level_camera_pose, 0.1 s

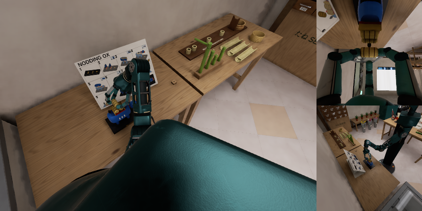R -219 553 363, -56 71 -43, 27 -34 -90, 37, tips 0 -31 152, 26 15 152, -16 9 149. Base. Head -64 58. Camera 747, 0 85 53, 100 0 0
R445638341444571457527466410037t500500500i500500500m500500500 B500500500 E500500

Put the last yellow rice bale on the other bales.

R445639341444571457527467410022t500509497i490493497
